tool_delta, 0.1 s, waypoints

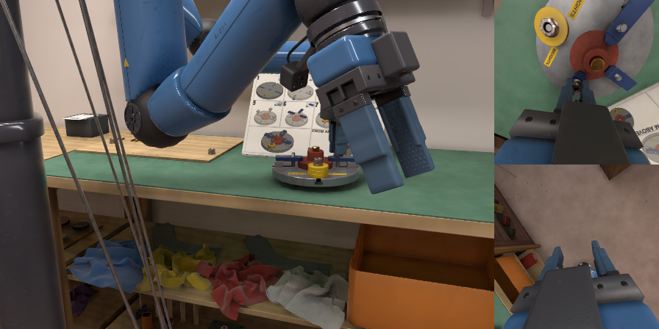R 139 112 394, 33 89 -31, -68 0 -73, 57. L 226 257 1099, 0 100 0, -34 0 94, 18. Base. Camera 337, 0 26 97, 100 1 0

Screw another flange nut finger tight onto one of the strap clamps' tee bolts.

R501500500500500500500 L500500500500500499509 B500500500
